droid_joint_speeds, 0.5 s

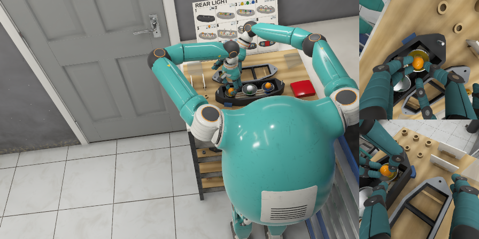R joints 100 24 -83 56 138 -73 6, 481 112 960, -39 54 -74, 81 59 0, 126, tips 0 -75 146, 12 74 147, -12 74 147. L joints 104 56 -84 118 -82 79 121, 390 103 956, 0 0 -100, 78 63 0, 19, tips 0 17 144, 12 -20 146, -12 -18 146. Torso joints 467. Base. Camera -637 251 2099, 61 7 -79, -5 -99 -12

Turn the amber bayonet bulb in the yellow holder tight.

[0.00, 0.00, 0.00, 0.00, 0.00, 0.00, 0.00, 0.00, 0.000, 0.000, 0.000, 0.000, 0.000, 0.000, 0.000, 0.000, 0.000, -0.02, -0.01, -0.01, 0.00, -0.03, -0.02, 0.00, 0.80, 0.000, 0.017, 0.007, 0.000, -0.008, 0.003, 0.000, -0.010, 0.003, 0.000, 0.000, 0.000, 0.000]
